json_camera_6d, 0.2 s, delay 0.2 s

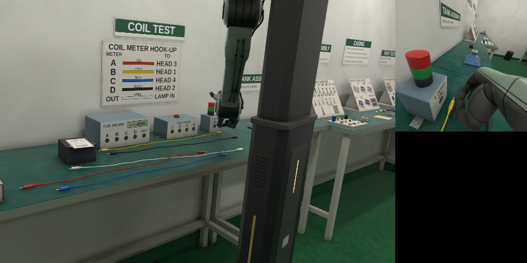R 139 -24 2020, -36 75 56, 77 -10 63, 0, tips 22 43 129, 25 63 131, 8 53 89, -13 48 80. Base. Camera 510, 8 -97 -25
{"arm": {"position": [0.139, -0.024, 2.020], "rotation": [-0.522, -0.657, 0.544, 0.774, -0.096, 0.626], "gripper": 0.000, "thumb": [0.022, 0.043, 0.129], "index": [0.025, 0.063, 0.131], "middle": [0.008, 0.053, 0.089], "ring": [-0.013, 0.048, 0.080]}, "base": [0.000, 0.000, 0.000]}

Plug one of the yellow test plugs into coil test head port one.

{"arm": {"position": [0.120, -0.016, 2.044], "rotation": [-0.523, -0.656, 0.544, 0.773, -0.096, 0.628], "gripper": 0.000, "thumb": [0.022, 0.048, 0.128], "index": [0.025, 0.061, 0.130], "middle": [0.008, 0.052, 0.090], "ring": [-0.013, 0.048, 0.079]}, "base": [0.000, 0.000, 0.000]}
